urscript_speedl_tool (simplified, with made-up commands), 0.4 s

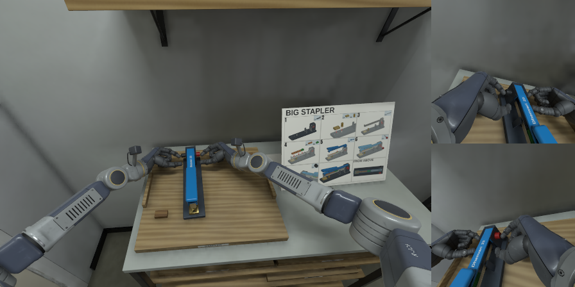R -47 529 518, -88 47 0, 0 0 100, 14, tips 15 27 124, 15 67 125, 7 44 72, -10 40 63, -21 40 57. L -142 529 507, 86 47 22, 25 0 -97, 13, tips 15 -27 124, 16 -67 125, 6 -43 74, -10 -40 66, -21 -39 59. Base. Camera 611, 0 66 75, 100 0 0

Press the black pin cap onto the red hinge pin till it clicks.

right: speedl(in_tool([0.009, -0.007, 0.020, 0.00, 0.00, 0.00]), a=5)
right: rq_move(218)
right: set_thumb([0.000, 0.000, 0.000])
right: set_index([0.000, 0.000, 0.000])
right: set_middle([0.002, -0.001, 0.003])
right: set_ring([0.000, 0.000, 0.007])
right: set_little([0.001, 0.000, 0.006])
left: speedl(in_tool([0.007, 0.009, 0.019, 0.00, 0.00, 0.00]), a=5)
left: rq_move(219)
left: set_thumb([0.000, 0.000, 0.000])
left: set_index([0.000, 0.000, 0.000])
left: set_middle([0.000, 0.000, 0.000])
left: set_ring([0.000, 0.000, 0.000])
left: set_little([0.000, 0.000, 0.000])
set_base([0.000, 0.000, 0.000])
